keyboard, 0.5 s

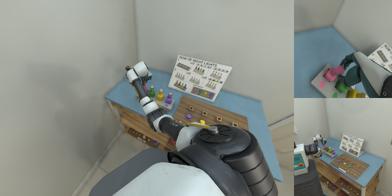R -19 527 621, -1 100 0, 29 0 96, 23, tips 15 29 124, 24 70 125, 6 64 124, -10 43 56, -22 42 51. Base. Head -32 49. Camera 680, 0 76 65, 100 0 0

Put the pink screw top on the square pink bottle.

> a3 s3 e39 x15
